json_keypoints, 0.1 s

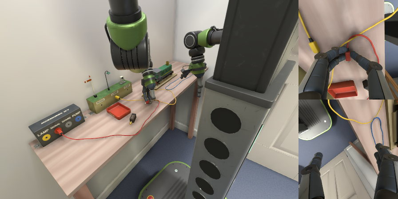R 178 -243 84, 28 -17 -94, 89 -32 32, 126, tips 0 -75 146, 12 74 147, -12 74 147. L 313 -54 17, 1 4 -100, -96 29 0, 7, tips 0 12 145, 12 -11 146, -12 -12 147. Base. Camera -183 396 464, 62 -56 -55, -69 -72 -5
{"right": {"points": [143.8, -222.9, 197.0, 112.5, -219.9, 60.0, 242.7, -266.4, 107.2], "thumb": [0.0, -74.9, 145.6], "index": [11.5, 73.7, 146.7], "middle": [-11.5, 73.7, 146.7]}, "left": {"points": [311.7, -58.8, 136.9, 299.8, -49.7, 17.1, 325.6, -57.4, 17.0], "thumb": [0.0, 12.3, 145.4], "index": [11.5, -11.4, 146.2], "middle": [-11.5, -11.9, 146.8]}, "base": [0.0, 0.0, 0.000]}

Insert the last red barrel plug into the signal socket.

{"right": {"points": [143.6, -222.8, 197.0, 112.5, -220.0, 60.0, 242.7, -266.5, 107.4], "index": [11.5, 73.6, 146.7], "middle": [-11.5, 73.6, 146.7]}, "left": {"points": [311.6, -58.8, 135.9, 303.0, -50.5, 16.1, 322.2, -56.3, 16.0], "thumb": [0.0, -0.8, 139.6], "index": [11.5, -3.7, 142.5], "middle": [-11.5, -1.9, 143.3]}}
